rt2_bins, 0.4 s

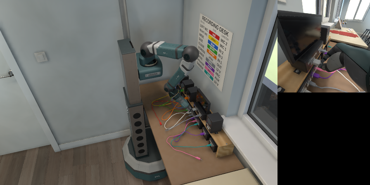R 299 -259 143, 59 -3 -81, 1 -100 4, 0, tips 13 40 124, 16 57 125, 6 44 72. Base. Camera -238 -1339 1219, 11 79 -60, 97 -21 -9

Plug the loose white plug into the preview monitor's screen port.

0 128 128 128 127 128 129 255 128 128 128 128 128 128 128 128 128 128 128 128
